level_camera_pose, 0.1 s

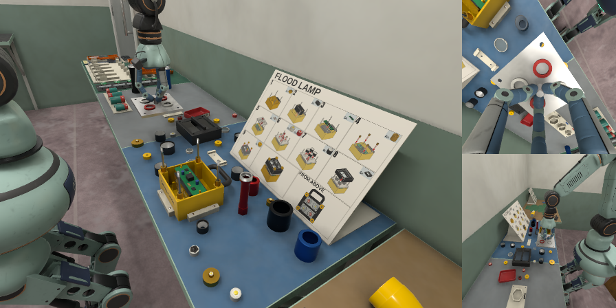R -209 274 734, -1 100 0, -78 -1 63, 7, tips 0 -10 146, 12 7 146, -10 5 146. Base. Camera 459, 3 53 84, 100 -5 0
R448569434499600500422499563007t500500500i500500500m500500500 B500500500

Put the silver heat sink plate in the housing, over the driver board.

R457567420500600499423500563010t500520488i476484482m523486482
